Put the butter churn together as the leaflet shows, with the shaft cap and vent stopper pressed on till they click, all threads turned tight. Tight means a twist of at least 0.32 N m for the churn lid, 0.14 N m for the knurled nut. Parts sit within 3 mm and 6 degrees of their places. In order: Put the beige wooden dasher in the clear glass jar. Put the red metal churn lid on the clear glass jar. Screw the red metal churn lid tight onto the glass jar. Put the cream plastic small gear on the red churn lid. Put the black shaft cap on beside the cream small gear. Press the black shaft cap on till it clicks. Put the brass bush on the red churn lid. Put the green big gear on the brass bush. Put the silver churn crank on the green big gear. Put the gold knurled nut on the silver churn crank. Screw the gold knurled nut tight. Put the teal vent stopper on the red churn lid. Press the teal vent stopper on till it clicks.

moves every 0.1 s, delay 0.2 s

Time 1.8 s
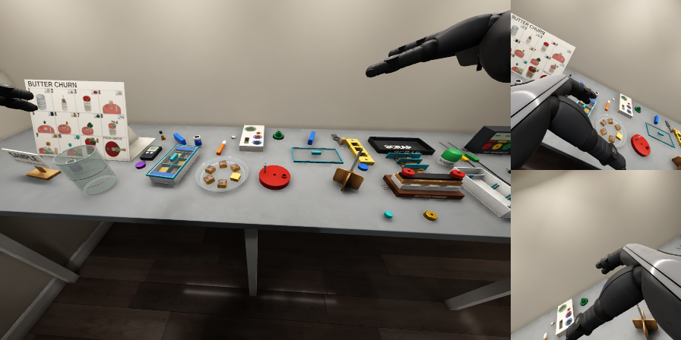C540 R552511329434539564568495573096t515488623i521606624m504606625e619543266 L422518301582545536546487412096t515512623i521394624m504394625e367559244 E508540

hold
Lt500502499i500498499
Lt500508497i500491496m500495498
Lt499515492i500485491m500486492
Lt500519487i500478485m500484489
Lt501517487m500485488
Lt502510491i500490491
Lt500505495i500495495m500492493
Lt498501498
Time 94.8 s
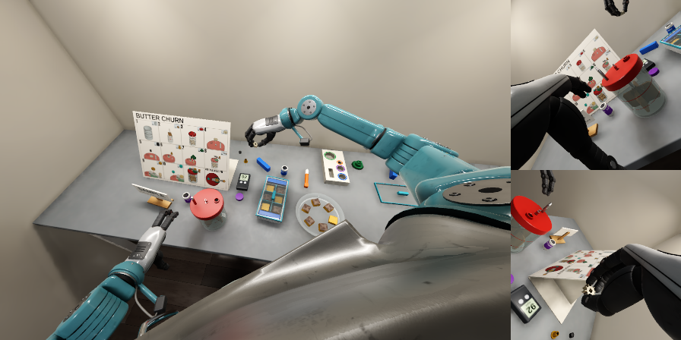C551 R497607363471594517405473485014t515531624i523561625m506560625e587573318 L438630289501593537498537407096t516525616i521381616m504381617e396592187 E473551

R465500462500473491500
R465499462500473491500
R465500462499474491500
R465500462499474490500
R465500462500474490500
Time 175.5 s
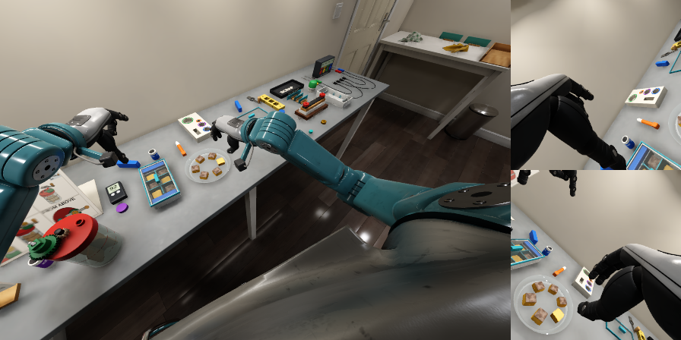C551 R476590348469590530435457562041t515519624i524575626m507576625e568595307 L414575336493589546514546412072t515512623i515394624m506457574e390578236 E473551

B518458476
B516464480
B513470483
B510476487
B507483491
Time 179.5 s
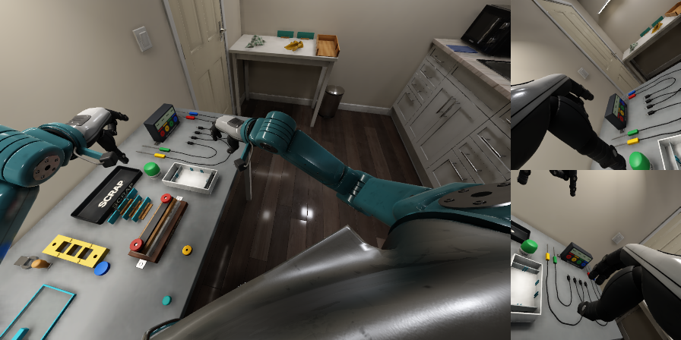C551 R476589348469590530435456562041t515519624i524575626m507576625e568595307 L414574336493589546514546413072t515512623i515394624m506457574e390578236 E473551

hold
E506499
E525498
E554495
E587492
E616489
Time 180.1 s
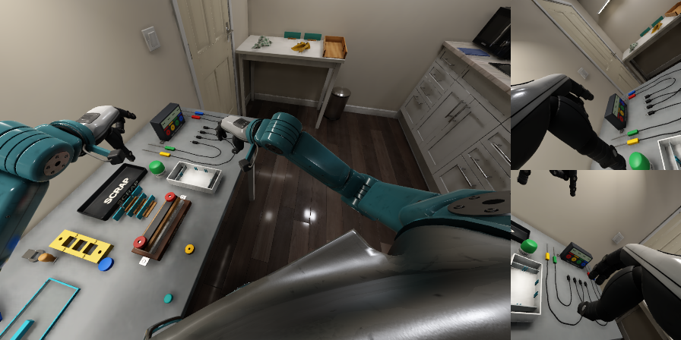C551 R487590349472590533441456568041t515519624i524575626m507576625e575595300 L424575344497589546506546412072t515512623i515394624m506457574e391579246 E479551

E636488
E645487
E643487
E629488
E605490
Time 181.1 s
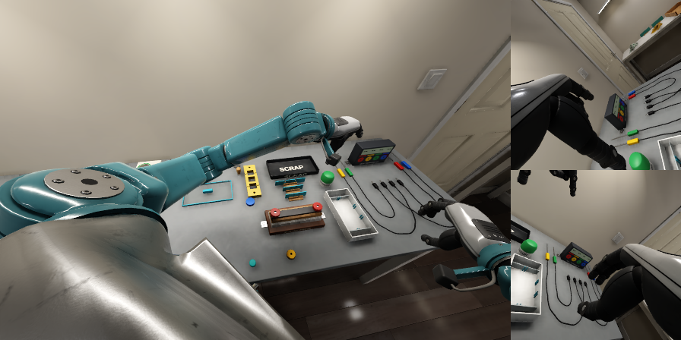C545 R600592295517590540534456583041t515519624i524575626m507576625e596597194 L566577349540589524424546455072t515512623i515394624m506457574e465581334 E542545

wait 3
R495502500499498500500
R488505500498496500500
R478508501497492500500
R469512502496488500500
R461515502494485500500
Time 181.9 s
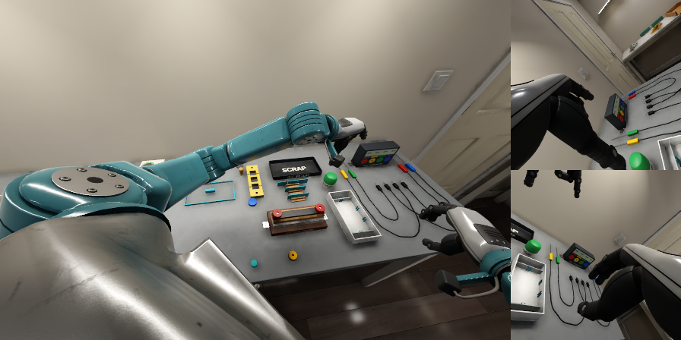C545 R596593295515591539531458585041t515519624i524575626m507576625e595597194 L567577348540589523423546455072t515512623i515394624m506457574e465581334 E542545

R455517503493484500500
R452518503493483500500
R452518503493483500500
R453518503492483500500
R453518503491483500500
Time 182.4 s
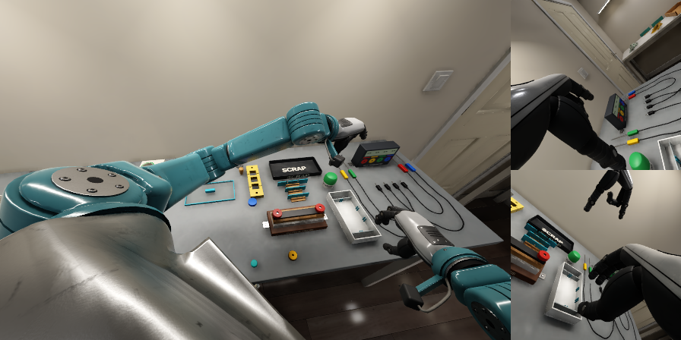C545 R573602296506595531505468595041t515519624i524575626m507576625e592599199 L567577348540589523423546455072t515512623i515394624m506457574e465581334 E542545

R453518503490483500500
R452518504490483499500
R452519504489483499500
R454519503489483499500
R459520503491486499500
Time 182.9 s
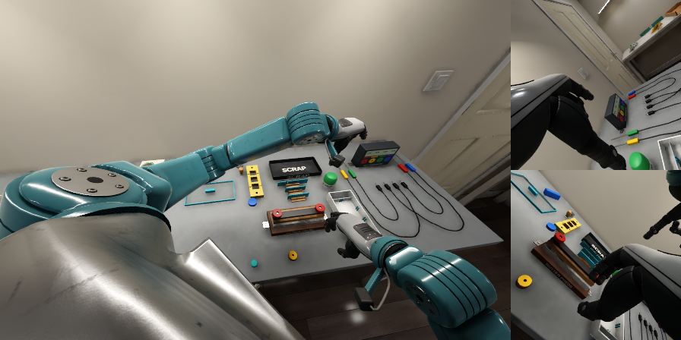C545 R547612297500599515474486595041t515519624i524575626m507576625e586600213 L567577348540589523423546455072t515512623i515394624m506457574e465581334 E542545

R467522502493489499500
R478523501495492500500
R488522501497495500500
R494517501
R498511500
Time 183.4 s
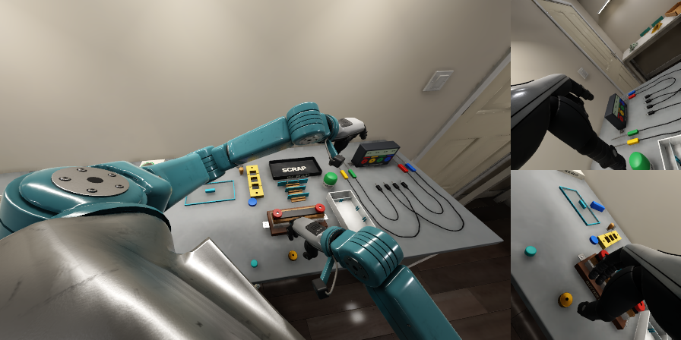C545 R530624297500600500454500589041t515519624i524575626m507576625e579601220 L567577348540589523423546455072t515512623i515394624m506457574e465581334 E542545

hold
hold
R501500500
hold
hold
R500502500
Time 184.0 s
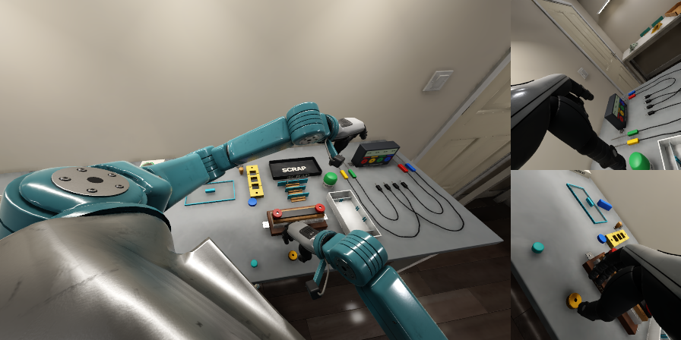C545 R529628297500600500453500588041t515519624i524575626m507576625e579601219 L567577348540589523423546455072t515512623i515394624m506457574e465581334 E542545

R501506500
R501511500
R502515500
R502519499
R502520499
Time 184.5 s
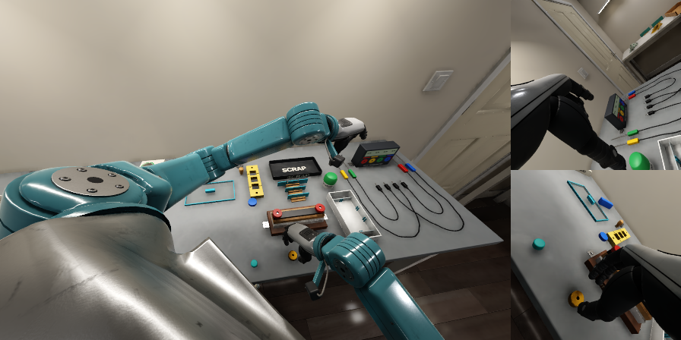C545 R529632298500600500453500588041t515519624i524575626m507576625e579602218 L567577348540589523423546455072t515512623i515394624m506457574e465581334 E542545

R501517500
R501514500
R500510500
R500506500
hold
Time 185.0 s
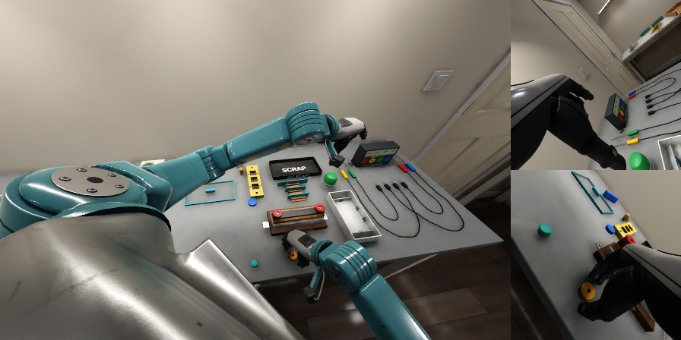C545 R530641297500600500453500588041t515519624i524575626m507576625e578604215 L567577348540589523423546455072t515512623i515394624m506457574e465581334 E542545

hold
Rt500504500i500496500m500497500
Rt500506500i500494500m500495500
Ri500494500
Rt500505500i500493500m500495500
Rt500504500i500493500m500495500
Rt500504500i500493500m500495500
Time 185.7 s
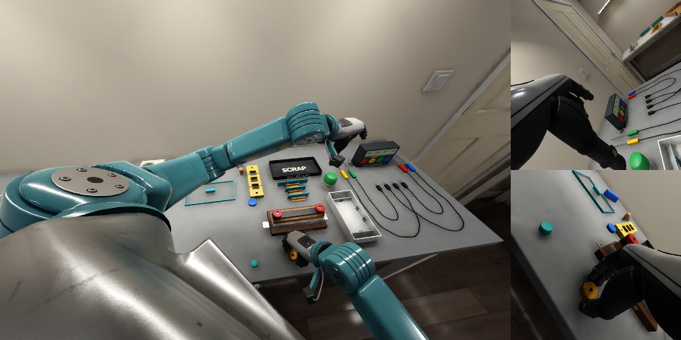C545 R530641297500600500453500588031t515524624i524569626m507571625e578604215 L567577348540589523423546455072t515512623i515394624m506457574e465581334 E542545

Rt500505500i500493499m500495500
Rt501500500i500498499m500495500
Rm500495500
Rt501503499i499497499m499500500
Rt501510498i499494499m500499499
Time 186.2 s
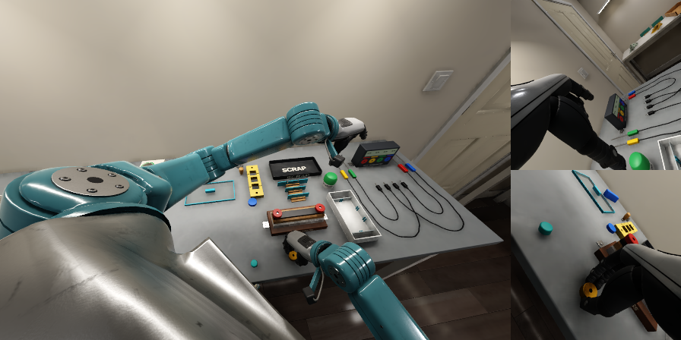C545 R530641297500600500453500588023t515526625i524564626m507564625e578604215 L567577348540589523423546455072t515512623i515394624m506457574e465581334 E542545

Rt501516496i499491498m500497498
Rt501517496m500495498
Ri498491497
Rt502515496
Rt503514496
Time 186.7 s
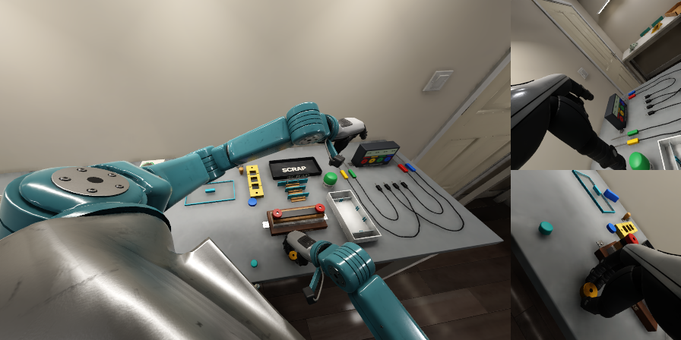C545 R530641297500600500453500588020t514528624i525563626m506564625e578604215 L567577348540589523423546455072t515512623i515394624m506457574e465581334 E542545

hold
hold
R500499500 L495500503t500490502i500505502
R500496500 L488500507501501501500t500487502i500511502
R500492501 L478500513501502502500t500485500i500511501
